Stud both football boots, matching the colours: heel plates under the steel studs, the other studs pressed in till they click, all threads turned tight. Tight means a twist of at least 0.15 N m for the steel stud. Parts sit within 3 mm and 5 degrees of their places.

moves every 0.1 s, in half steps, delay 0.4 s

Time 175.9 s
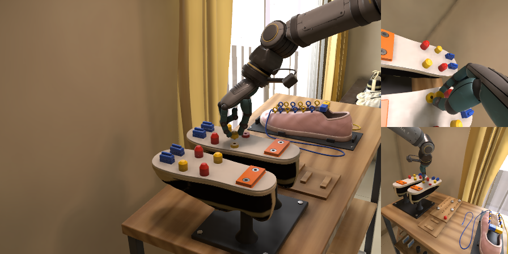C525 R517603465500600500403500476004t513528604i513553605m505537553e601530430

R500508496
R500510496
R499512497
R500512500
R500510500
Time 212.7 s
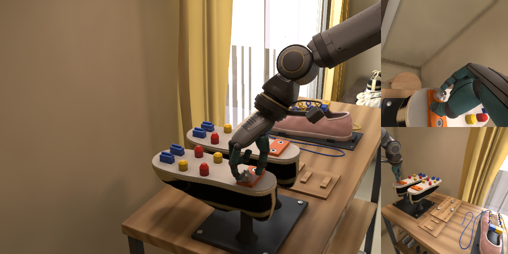C525 R520606426501600502409502459016t513519604i513560605m505536561e614527423

R502500505498346499500t500504500i500497500
R503500504499358497500i500497500
R503500504499398497500t500504500i500496500
Rt499501500
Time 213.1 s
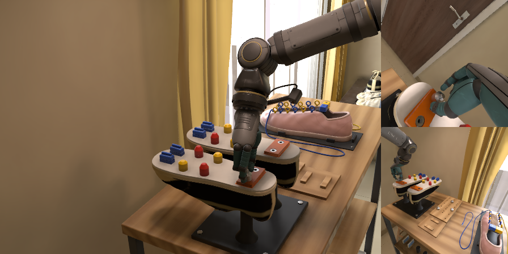C525 R520605426499600501469501405016t513519604i513559605m505536561e600536430

Rt499498500i500496500
R504498502500494500500i500496500
R502498501i500496500
Rt500505499i500497499
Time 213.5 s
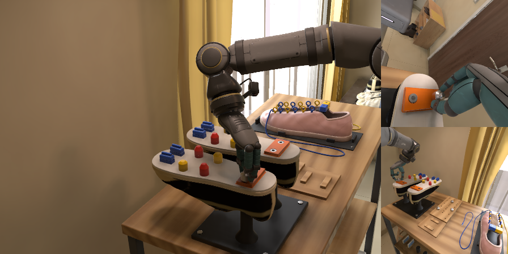C525 R520606426500600500538500408010t514523604i513556605m505536562e584554434

Rt501512498i502490497m500500498
Rt501517495i502486494m500500497
R501498503500510500500t501512497i502489496
R502498501500524500500t501513497i502488496m500500497
R500498500499546502500i502487496m500500497
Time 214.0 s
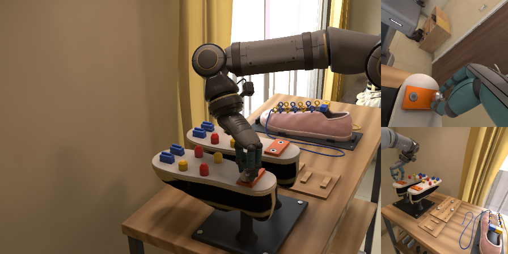C525 R520606426500600500543500410011t513521604i513553605m505536562e582558433

R500498500499570502500t501513496
R500498500499598502500m500500497
R501498503500622500500t502514495i502486495e585400482
R501498503500640500500m500500498
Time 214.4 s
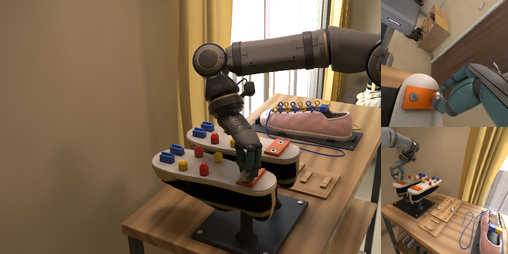C525 R520606426500600501540500408007t513524604i514553605m505536559e583556434

R501498503500648500500t502515496m500500498
R501498503499650502500t502517495i502484494m500501498
R503500504499652502500t502518494i502483493
R503500504499644502500
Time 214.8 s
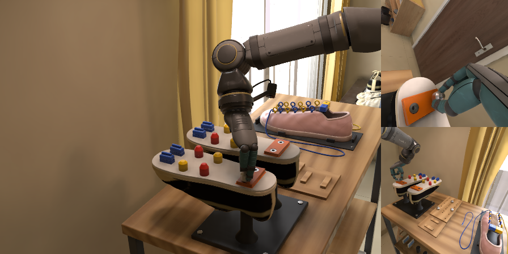C525 R520606426500600501496501400007t513524604i513552605m505536556e592544434

R503500506500630500500m500501499
R503500506500616500500t503516495i503483494
R502498505499606502500
R503500504501602503500
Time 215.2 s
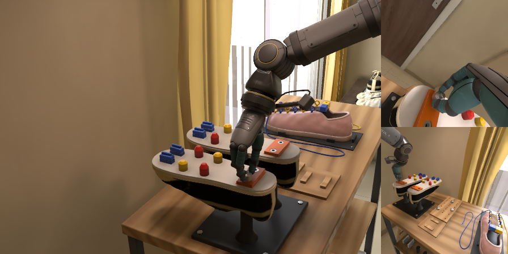C525 R520606426500600501425501434007t512525604i514552605m505537553e608531427

R501500503502600501500
R501500503503612499500e486516411
R501498503503626499500
R501498503504620500500
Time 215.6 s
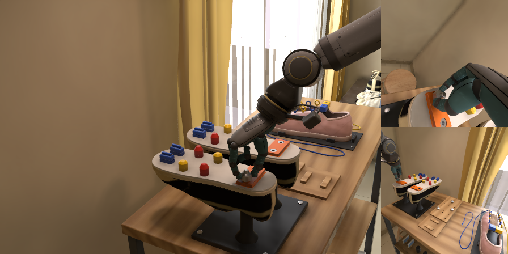C525 R520606426501600500400501495007t513527604i514555605m505538552e616526419

R503496504506598501500
R503498504506574501500
R503498504504558500500
R503498504503554499500t501514495i501480493
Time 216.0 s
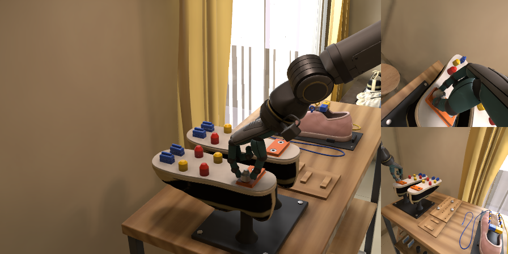C525 R520606426501600498414502551007t513527604i515555606m505538552e615528408

R503498504501552498500
R503498504502572496500
R505498503502602496500
R504498502502630496500
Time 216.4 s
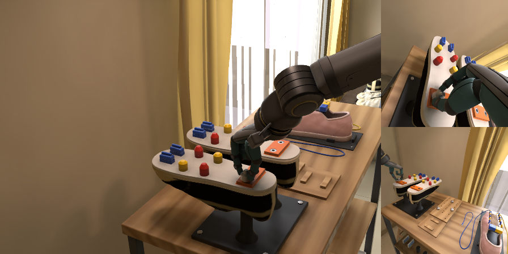C525 R519606426499600499447500585007t514527604i515554605m505538552e610533397

R504500500501644498500t499515495i503483494
R504500500501622498500t499507498i501493498
R504500500499582497500t501500500i500501500
R504500500499510497500t501499500i500502500
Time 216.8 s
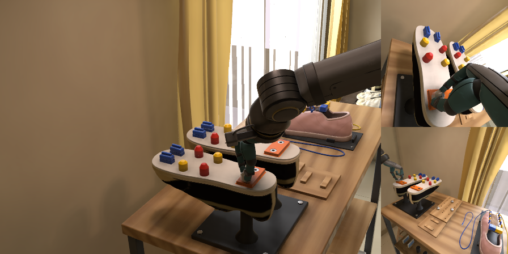C525 R519606426499600499481500598007t515525604i513553605m505538552e603540392

R502498501499440497500t501499500i500502500
R502498501500386500500t500499500i500502500e590416464
R502498501500358500500t500497500i500504500
R504500502502348501500t499496500
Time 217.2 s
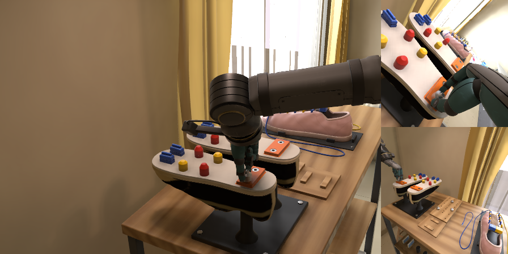C525 R519606426499600500547500588009t515524604i513554605m505538552e588554394

R504500502502344501500t499497500i500503500m500499502
R503502499500344500500t498498500m500499505
R502502496500346500500m500500506
R501502498500356500500t498500500m500500505
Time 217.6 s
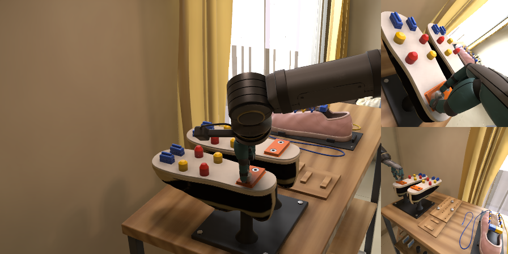C525 R519606426500600499507501600012t516522604i513556605m505538552e597546391

R500498500501372503500m500500505
R501494503501386503500t499500500m500500502
R500494504501394503500m500500502
R497494505499396502500m500500502
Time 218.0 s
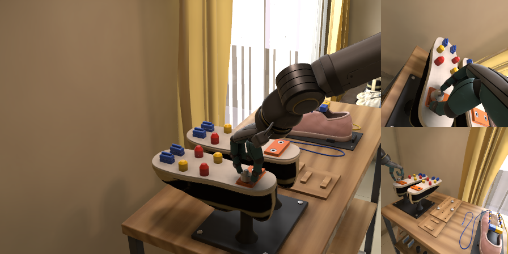C525 R520606426501600499431501572016t514519604i513559605m505537556e612531401

R495496504499394502500
R496494503497382501500
R497496501496368503500
R497496501495354502500
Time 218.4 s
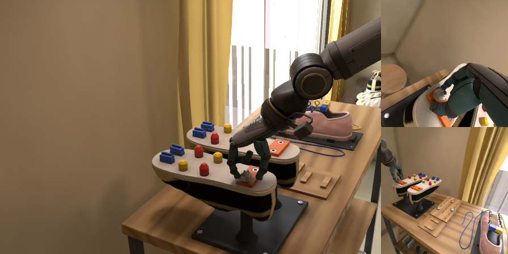C525 R520606426501600501401501514016t513519604i513560605m505537560e617526416

R497498501495348502500e406564554
R498498504496346500500
R501500503497346501500t500501500i500498500
R501500503498346499500t500505500i500494500
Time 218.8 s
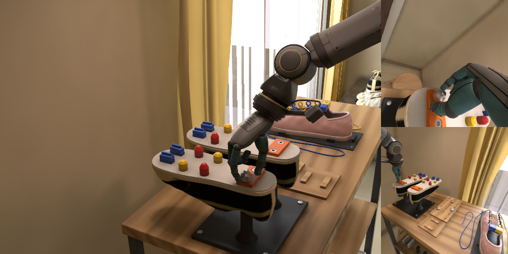C525 R520606426501600502411502455016t513519604i513560605m505537562e612528425

R503500504500350500500
R503500504500384500500i500494500
R503500504500430500500t499499500i500494500
Rt499501499i500497499
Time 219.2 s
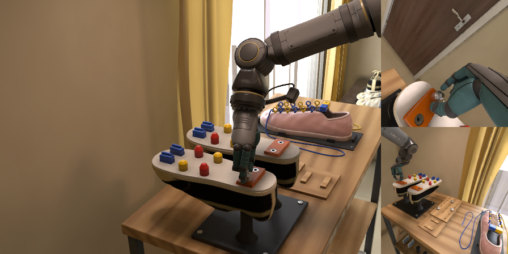C525 R519606426500600500473500404016t513519604i513560605m505537562e597539433

Rt500509498i502490497m500500499
Rt501516496i503484494m500500497
Rt501518495i503481493
R502498501500506500500t501510497i502488496m500500497
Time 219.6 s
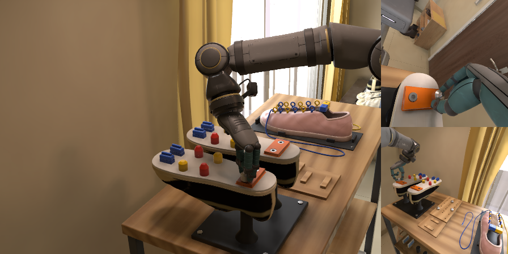C525 R519606426499600500540500408010t513523605i513555606m505537562e583556434

R502498501500518500500t500506498i501491497m500500497
R502498501498538499500
R501498503500564500500m500500497
R501498503500590500500i501492498
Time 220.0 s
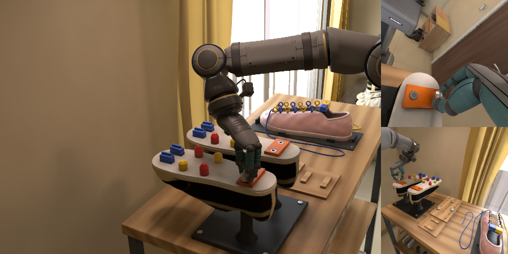C525 R520606426500600500543500410008t513525604i513553605m505537560e582558434

R501498503500616500500t501508498m500500498
R501498503500634500500m500500498e594398473
R503498504500646500500t502509498i502490497m500500498
R503498504500650500500t502510498i502489497m500500498
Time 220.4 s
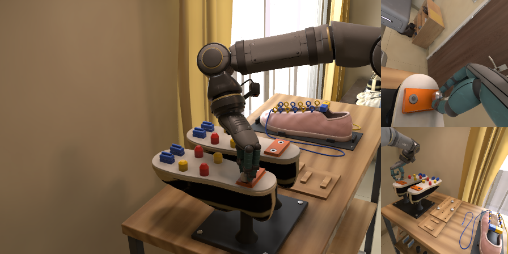C525 R520606426500600500528500404009t512524604i513553605m506537557e585553435

R503498504500652500500t502512497i502487496m500501498
R503498504499646502500t502514496i502485495
R503498504502634501500t503515495i503483493
R504498505501620503500t503516495i503481493
